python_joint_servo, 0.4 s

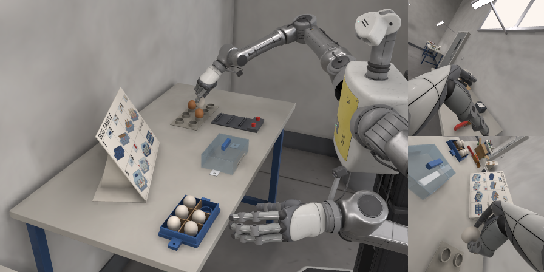R joints 64 94 -75 112 95 -28 -39, 639 -447 170, 40 -19 -90, 46 89 1, 21, tips 14 25 134, 17 76 135, 7 48 68, -11 46 60. L joints -47 60 44 135 14 -25 130, 430 577 373, 89 -37 -26, -44 -86 -27, 104, tips 9 10 133, 25 -112 135, 7 -113 135, -11 -113 131. Torso joints 742. Base. Camera 460 1280 936, 8 -87 -48, -100 -10 1
right.servo_j([1.115, 1.635, -1.316, 1.960, 1.654, -0.482, -0.679])
right.gripper.move(0.021)
right.move_thumb(0.014, 0.025, 0.134)
right.move_index(0.017, 0.076, 0.135)
right.move_middle(0.007, 0.048, 0.068)
right.move_ring(-0.011, 0.046, 0.060)
left.servo_j([-0.829, 1.047, 0.774, 2.348, 0.236, -0.443, 2.268])
left.gripper.move(0.104)
left.move_thumb(0.009, 0.010, 0.133)
left.move_index(0.025, -0.112, 0.135)
left.move_middle(0.007, -0.113, 0.135)
left.move_ring(-0.011, -0.113, 0.131)
torso.move(0.742)
base.move(0.000, 0.000, 0.000)

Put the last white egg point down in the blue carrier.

right.servo_j([1.161, 1.560, -1.334, 2.107, 1.512, -0.498, -0.554])
right.gripper.move(0.006)
right.move_thumb(0.015, 0.038, 0.131)
right.move_index(0.018, 0.063, 0.132)
right.move_middle(0.007, 0.048, 0.069)
left.servo_j([-0.829, 1.046, 0.774, 2.348, 0.236, -0.442, 2.268])
